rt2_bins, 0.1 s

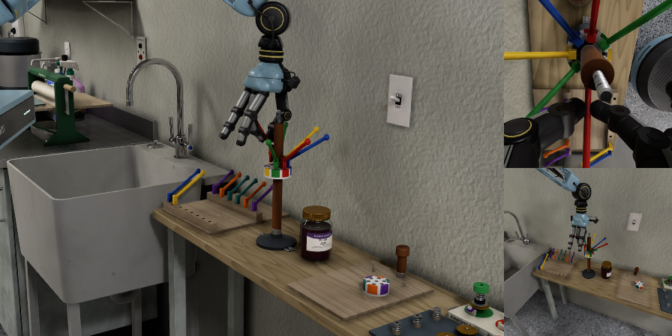R 735 212 272, -5 -2 -100, -85 -52 5, 3, tips 0 -14 176, 30 94 177, 0 12 178, -30 105 172. Camera 579 -1423 612, 7 96 -25, 100 -7 1

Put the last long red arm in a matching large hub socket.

0 129 127 127 128 128 128 255 128 128 128 128 128 128 128 128 128 128 128 128
